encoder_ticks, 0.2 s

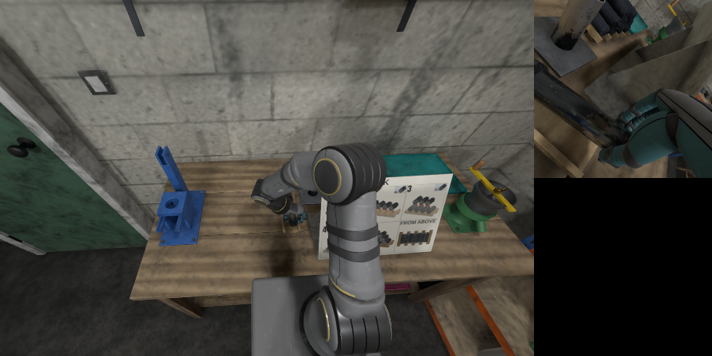R joints -1 33 26 119 127 -64 -28, 384 41 83, -4 1 -100, 2 -100 -1, 27, tips 14 18 106, 19 58 108, 4 57 108. Torso joints 573. Base. Head -3 50. Camera 18 155 761, 64 -3 -77, -5 -100 0
2037,2425,2339,3406,3493,1321,1726,27,14,18,106,19,58,108,4,57,108,573,0,0,2048,2015,2616

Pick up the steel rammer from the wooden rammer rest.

2038,2420,2341,3408,3495,1319,1724,12,14,32,104,18,52,107,4,49,105,573,0,0,2048,2016,2616
